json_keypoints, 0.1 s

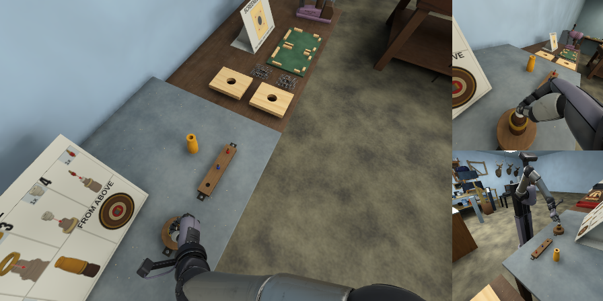R 548 -202 106, 58 10 -81, 18 -98 0, 0, tips 14 35 104, 14 42 105, 6 38 53, -8 35 47. Base. Camera 401 -162 689, 21 -45 -87, -88 -48 4
{"arm": {"points": [478.3, -214.1, 202.3, 546.4, -192.0, 105.6, 550.0, -211.6, 105.6], "thumb": [13.9, 34.9, 104.2], "index": [14.1, 42.4, 105.1], "middle": [5.6, 37.7, 53.0], "ring": [-8.1, 35.4, 47.4]}, "base": [0.0, 0.0, 0.000]}

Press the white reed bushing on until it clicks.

{"arm": {"points": [478.0, -215.9, 203.8, 545.9, -193.8, 106.9, 549.5, -213.5, 107.0], "thumb": [13.9, 45.0, 99.5], "index": [16.1, 33.4, 101.1], "middle": [5.7, 37.3, 53.2], "ring": [-8.1, 34.9, 47.9]}}
